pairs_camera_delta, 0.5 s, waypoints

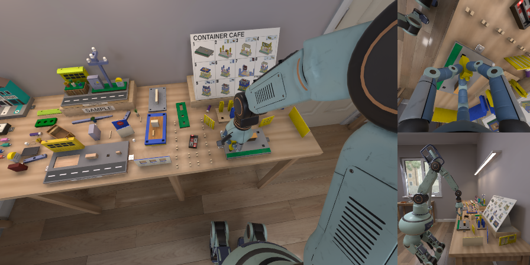R 140 41 679, 0 47 88, -14 -87 47, 11, tips 0 -11 144, 14 6 146, -14 6 146. Base. Camera 1448, 0 -54 -84

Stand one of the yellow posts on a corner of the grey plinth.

position x=+0 y=+6 z=+8 rotation rx=+0.4 ry=+0.1 rz=+0.9 grip=-11 thumb thumb_x=+0 thumb_y=+2 thumb_z=-1 index index_x=-15 index_y=-3 index_z=-7 middle middle_x=+14 middle_y=-2 middle_z=-6
